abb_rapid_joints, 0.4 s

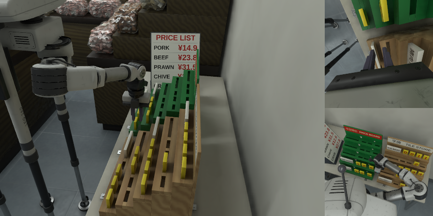R joints 70 107 -95 138 -83 74 -24, 566 -12 150, 1 0 -100, 100 0 1, 22. Torso joints 685. Base. Camera 761 -900 783, -8 84 -54, 99 12 3
MoveAbsJ [70.4,107.0,-95.1,137.9,-82.7,74.1,-24.2], vmax, fine, tool0;
g_MoveTo 21.9;
Set_torso [685.1];
Set_base [0.0,0.0,0.0];

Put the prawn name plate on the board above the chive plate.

MoveAbsJ [81.8,105.0,-101.3,140.3,-89.3,71.4,-33.1], vmax, fine, tool0;
